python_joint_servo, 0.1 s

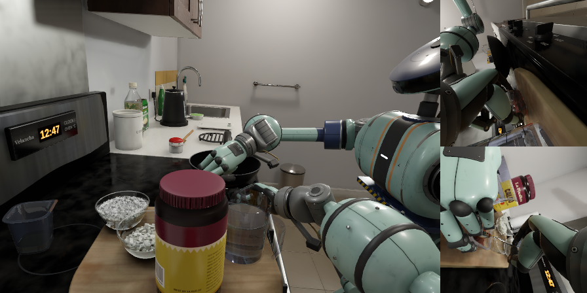R joints 81 19 -74 106 34 -56 14, 594 104 92, 68 8 -73, 26 90 35, 0, tips 18 37 106, 19 53 108, 6 45 65, -10 42 58. L joints 81 64 -87 137 24 -37 -10, 524 128 40, 91 -1 -41, 1 100 0, 34, tips 15 -14 124, 15 -80 125, 6 -45 62, -10 -43 56. Torso joints 301. Camera 536 674 371, 3 -95 -30, -100 -5 6
right.servo_j([1.420, 0.335, -1.288, 1.848, 0.602, -0.986, 0.237])
right.gripper.move(0.000)
right.move_thumb(0.018, 0.037, 0.106)
right.move_index(0.019, 0.053, 0.108)
right.move_middle(0.006, 0.045, 0.065)
right.move_ring(-0.010, 0.042, 0.058)
left.servo_j([1.411, 1.118, -1.527, 2.385, 0.420, -0.642, -0.183])
left.gripper.move(0.034)
left.move_thumb(0.015, -0.014, 0.124)
left.move_index(0.015, -0.080, 0.125)
left.move_middle(0.006, -0.045, 0.062)
left.move_ring(-0.010, -0.043, 0.056)
torso.move(0.301)

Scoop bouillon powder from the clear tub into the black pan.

right.servo_j([1.425, 0.316, -1.274, 1.801, 0.688, -1.017, 0.257])
right.move_thumb(0.018, 0.040, 0.104)
right.move_index(0.020, 0.049, 0.105)
left.gripper.move(0.019)
left.move_thumb(0.015, -0.023, 0.123)
left.move_index(0.015, -0.071, 0.124)
left.move_ring(-0.010, -0.042, 0.056)
